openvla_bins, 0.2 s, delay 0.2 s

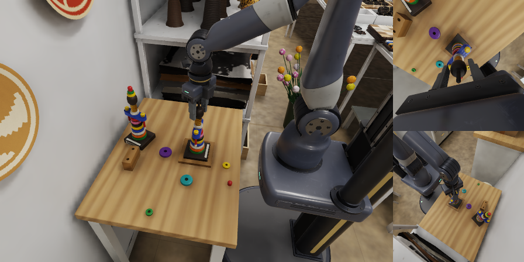R 7 -63 761, -2 73 68, 65 -51 57, 47. Base. Camera 677, 2 -73 -68

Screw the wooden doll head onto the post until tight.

128 128 129 128 127 127 110 128 128 128
